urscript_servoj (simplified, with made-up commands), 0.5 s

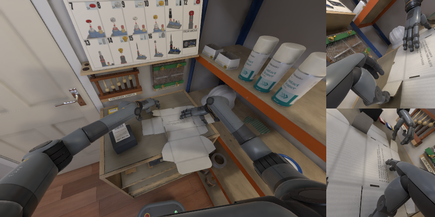R joints 20 38 -15 83 69 -70 -58, 583 -281 12, 6 -4 -100, 40 92 -1, 96, tips 18 -31 113, 33 140 100, 6 141 112, -21 141 101. L joints 47 32 -60 75 76 -20 -21, 675 -17 60, 24 -34 -91, -52 74 -42, 42, tips 16 -16 123, 26 -75 124, 6 -75 124, -13 -40 67. Torso joints 779. Base. Head -7 47. Camera 126 -7 654, 68 -8 -73, -12 -99 0
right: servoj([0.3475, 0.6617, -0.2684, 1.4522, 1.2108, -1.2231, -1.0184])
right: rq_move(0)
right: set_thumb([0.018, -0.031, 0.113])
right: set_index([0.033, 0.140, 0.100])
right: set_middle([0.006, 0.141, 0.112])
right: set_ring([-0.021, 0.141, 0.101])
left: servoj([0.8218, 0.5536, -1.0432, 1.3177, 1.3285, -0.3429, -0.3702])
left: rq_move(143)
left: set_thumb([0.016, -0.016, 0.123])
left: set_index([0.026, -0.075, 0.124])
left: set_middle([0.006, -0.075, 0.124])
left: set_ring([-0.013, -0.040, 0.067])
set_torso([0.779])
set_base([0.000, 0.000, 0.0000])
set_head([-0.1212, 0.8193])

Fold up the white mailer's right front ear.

right: servoj([0.3508, 0.6531, -0.2787, 1.4233, 1.2088, -1.2188, -1.0273])
right: set_thumb([0.020, -0.031, 0.114])
right: set_middle([0.006, 0.134, 0.118])
left: servoj([0.8305, 0.5794, -1.0243, 1.3725, 1.2753, -0.3744, -0.2908])
left: rq_move(165)
left: set_thumb([0.020, -0.025, 0.123])
set_base([0.000, 0.000, -0.0004])
